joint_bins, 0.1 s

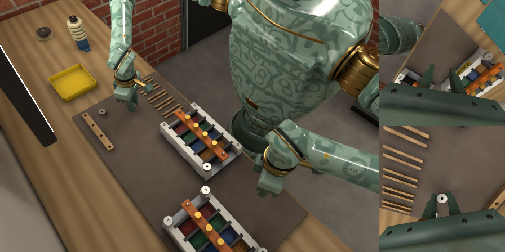R joints 109 52 -114 107 -115 85 -95, 490 -267 847, 0 0 -100, 83 56 0, 24. L joints 112 60 -97 126 130 -108 36, 416 248 949, 0 0 -100, 90 43 0, 36. Torso joints 253. Base. Camera 737 325 1597, -37 -43 -82, -76 65 1

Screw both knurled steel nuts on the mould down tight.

133 126 127 140 128 129 107 41 131 118 122 123 126 135 166 84 128 128 128 128
